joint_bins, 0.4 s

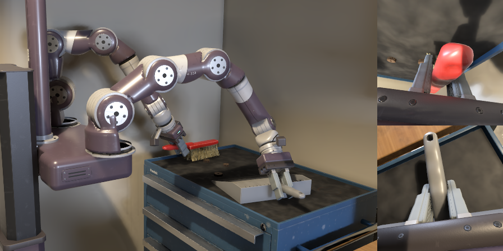R joints 10 55 15 72 130 -55 130, 503 -409 991, -17 -61 -78, -97 25 1, 26. L joints -25 -6 80 74 92 -18 -65, 475 70 1013, 57 8 -82, -13 99 0, 26. Torso joints 819. Camera -419 -1194 1435, 58 79 -21, 81 -59 2

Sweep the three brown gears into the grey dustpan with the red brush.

128 128 128 128 128 128 128 0 121 133 134 116 110 139 127 0 128
